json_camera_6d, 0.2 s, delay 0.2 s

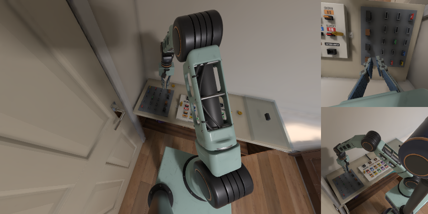R 36 -156 801, 0 55 84, -100 6 -4, 14. Base. Camera 701, 0 -54 -84
{"arm": {"position": [0.036, -0.156, 0.801], "rotation": [0.066, 0.834, -0.547, -0.998, 0.056, -0.036], "gripper": 0.014}, "base": [0.000, 0.000, 0.000]}

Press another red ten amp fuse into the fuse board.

{"arm": {"position": [-0.035, -0.188, 0.855], "rotation": [-0.244, 0.814, -0.527, -0.970, -0.208, 0.129], "gripper": 0.014}, "base": [0.000, 0.000, 0.000]}
